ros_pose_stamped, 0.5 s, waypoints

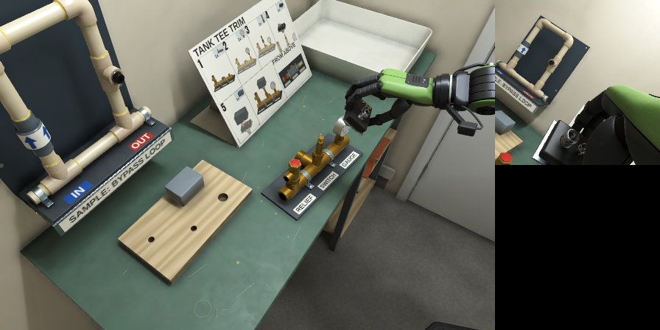R 560 -312 267, 56 -9 -82, 81 -14 57, 43, tips 15 18 124, 23 75 125, 6 76 126, -10 43 56. Base. Camera 667 288 773, 14 -63 -77, -98 -21 -1
pose: {position: {x: 0.5600, y: -0.3116, z: 0.2666}, orientation: {x: 0.730, y: 0.615, z: 0.194, w: 0.227}}
gripper: {position: 0.0427}
thumb: {thumb_x: 0.0153, thumb_y: 0.0177, thumb_z: 0.1244}
index: {index_x: 0.0230, index_y: 0.0749, index_z: 0.1254}
middle: {middle_x: 0.0060, middle_y: 0.0758, middle_z: 0.1257}
ring: {ring_x: -0.0100, ring_y: 0.0432, ring_z: 0.0558}
base: {forward: 0.0000, left: 0.0000, turn_left: 0.000}

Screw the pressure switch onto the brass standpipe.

pose: {position: {x: 0.6179, y: -0.3467, z: 0.2326}, orientation: {x: 0.861, y: 0.504, z: 0.032, w: 0.055}}
gripper: {position: 0.0281}
thumb: {thumb_x: 0.0192, thumb_y: 0.0537, thumb_z: 0.1133}
index: {index_x: 0.0214, index_y: 0.0570, index_z: 0.1214}
middle: {middle_x: 0.0056, middle_y: 0.0569, middle_z: 0.1187}
ring: {ring_x: -0.0100, ring_y: 0.0432, ring_z: 0.0557}
base: {forward: -0.0001, left: 0.0000, turn_left: 0.000}
